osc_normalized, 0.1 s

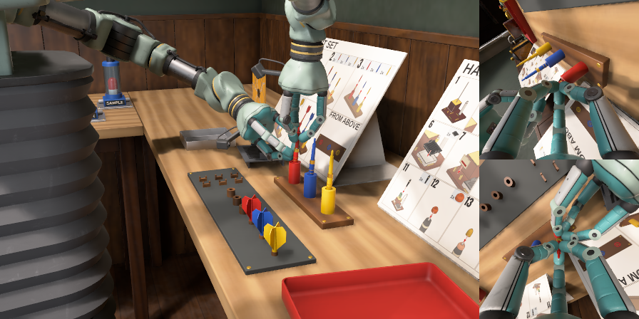R 599 -38 895, -2 10 -99, 97 24 1, 2, tips 0 -9 147, 7 4 147, -9 5 147. L 595 -16 854, 19 -91 -37, -7 37 -93, 0, tips 0 8 146, 7 -3 147, -7 -3 146. Base. Camera 82 -823 1164, 42 85 -32, 89 -45 -1

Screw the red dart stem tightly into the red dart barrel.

[0.000, 0.000, -0.003, -0.001, 0.002, -0.081, 1.00, 0.000, 0.000, 0.000, 0.000, 0.000, 0.000, 0.006, -0.002, -0.003, 0.000, 0.000, 0.000, 0.000, 0.000, 0.000, 1.00, 0.000, 0.000, 0.000, 0.000, 0.000, 0.000, 0.000, 0.000, 0.000, 0.000, 0.000, 0.000]
